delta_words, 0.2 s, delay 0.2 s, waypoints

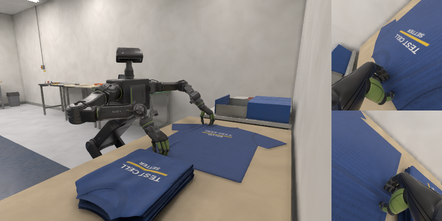R -28 386 845, 0 100 0, 84 1 -54, 35, tips 15 21 125, 21 70 126, 4 70 125, -12 71 122, -28 77 110. L 304 386 1363, 0 100 0, -84 0 54, 36, tips 16 -21 125, 21 -72 125, 4 -72 125, -12 -71 122, -28 -77 110. Base. Camera 1202, 0 21 98, 100 0 0

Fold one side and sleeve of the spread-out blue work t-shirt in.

R down 2 tipaway 0 close 17t500509500i500490500m500492500r500492500l500495500 L down 1 tipaway 0 close 15t499492500i500509500m500508500r500508500l500505500 B500500500
